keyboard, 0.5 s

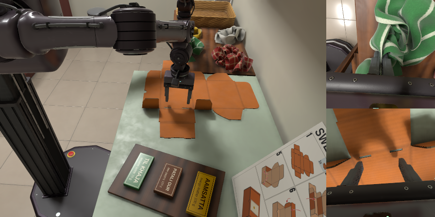R 68 604 711, 0 100 0, -99 0 14, 76. L 111 590 1158, 0 100 -2, 100 0 -7, 4. Base. Camera 641, 1 68 74, 100 -1 0

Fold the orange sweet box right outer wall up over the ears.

R> d1 f24 w30 q1 L> r1 x4
